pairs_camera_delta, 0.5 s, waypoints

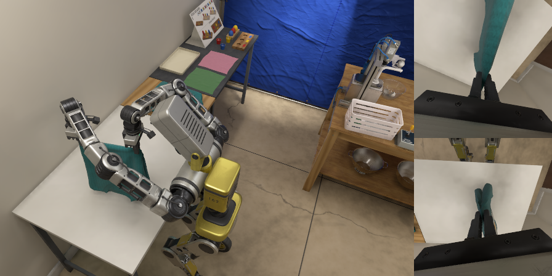R -304 53 1333, -4 69 73, -15 71 -68, 7. L -545 20 1352, -4 68 73, -16 72 -68, 8. Base. Camera 1385, 4 -68 -73

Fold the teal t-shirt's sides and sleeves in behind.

R: position x=+15 y=-36 z=+7 rotation rx=+0.7 ry=-6.0 rz=-6.8 grip=-1 | L: position x=+13 y=-8 z=-19 rotation rx=+0.7 ry=-6.1 rz=-6.9 grip=-1 | base forward=+0 left=+0 turn_left=+0.0
